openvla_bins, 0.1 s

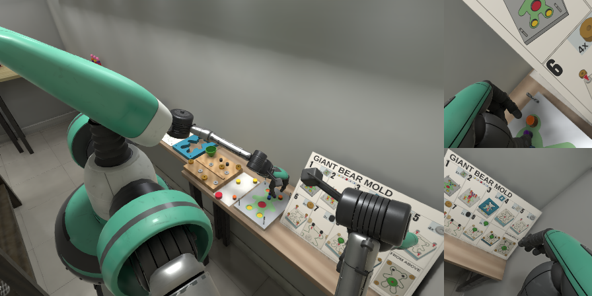R 264 191 466, 3 80 60, 83 -35 43, 96, tips 15 -12 123, 21 106 124, 4 106 125, -13 107 122, -28 104 102. L 227 177 1002, 4 80 60, -88 31 -36, 15, tips 15 -26 125, 15 -68 126, 7 -45 66, -10 -42 59, -22 -40 54. Base. Camera 810, -3 -80 -60

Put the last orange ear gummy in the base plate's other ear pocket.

128 128 128 128 128 128 255 128 128 128 128 128 128 128 128 128 128 128 128 128 128 128 113 127 129 127 136 136 40 128 128 128 128 128 128 128 130 131 128 128 128 128 128 128 128 128 128
